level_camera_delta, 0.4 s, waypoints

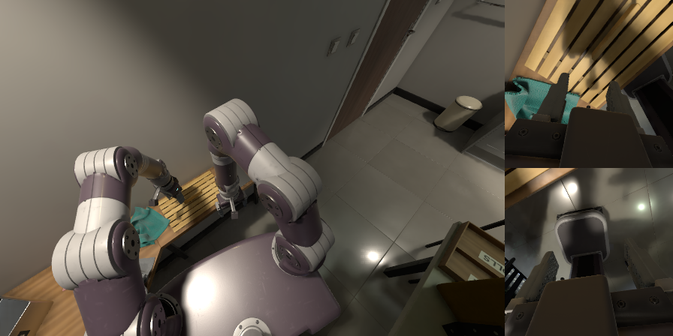R -82 745 324, 0 100 0, 90 0 44, 94. L -345 765 381, 0 100 0, 92 0 -39, 54. Base. Head -26 54. Camera 1672, 0 81 58, 100 0 0

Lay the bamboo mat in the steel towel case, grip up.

L532518535500537500494
